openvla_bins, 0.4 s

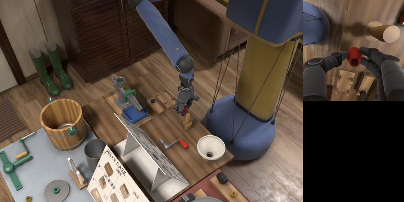R 186 45 1991, 4 64 76, -69 57 -45, 28, tips 0 -26 176, 15 23 177, -15 26 178. Base. Camera 1621, -3 -65 -76

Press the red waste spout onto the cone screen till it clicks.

128 151 155 128 128 128 22 128 131 126 128 125 127 128 125 127 128 128 128
